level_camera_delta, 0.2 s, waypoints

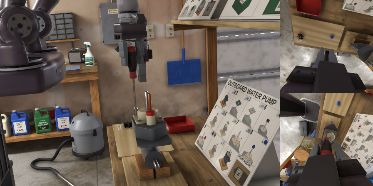R -34 142 1053, 0 100 -2, 83 1 55, 48. L -8 250 1305, 0 100 0, 14 0 -99, 19. Base. Camera 533, -2 23 97, 100 7 0

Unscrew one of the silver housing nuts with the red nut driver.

R500500500499608500500 L500500500500500500500 B500500500
